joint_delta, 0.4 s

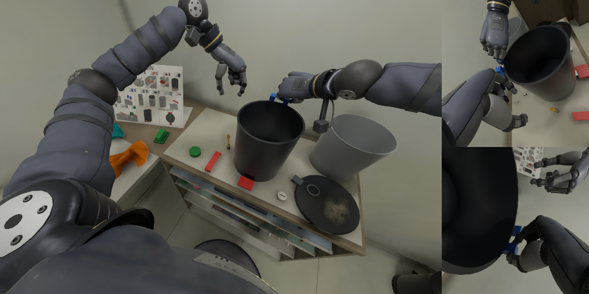R joints 116 28 -113 99 77 -26 -15, 623 6 255, 70 -1 -72, 4 100 3, 5, tips 15 33 124, 15 62 125, 7 45 63, -10 43 56, -22 42 51. L joints 91 48 -67 89 109 -82 -29, 548 188 282, 0 1 -100, -30 95 1, 28, tips 15 -17 125, 15 -77 125, 7 -43 74, -10 -40 66, -21 -39 59. Torso joints 680. Base. Camera 119 32 546, 58 26 -77, 41 -91 0

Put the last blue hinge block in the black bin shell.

R500500500500499500500509t501493500i500508500m500497504r500497503l501497503 Lt500500500m500500500r500499499l500500499 B500500500
